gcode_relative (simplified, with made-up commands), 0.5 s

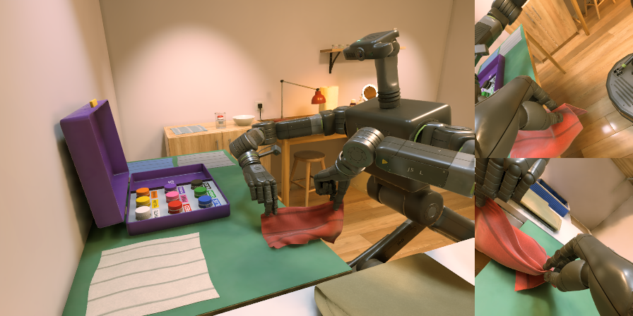R 555 89 54, 0 36 -93, 1 93 36, 0, tips 17 38 125, 26 51 126, 4 49 125, -10 43 56, -22 42 51. L 386 143 66, 0 -1 -100, 0 100 -1, 0, tips 16 -40 126, 18 -54 127, 7 -45 62, -10 -43 56, -22 -42 51. Base. Camera 844 733 440, -28 -91 -31, -95 31 -4

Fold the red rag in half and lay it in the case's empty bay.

T1 G91 G1 X0.4 Y6.9 Z13.0 A-5.2 B-0.1 C0.3 S0.0
T2 G91 G1 X0.0 Y0.0 Z0.0 A0.0 B0.0 C0.0 S0.5
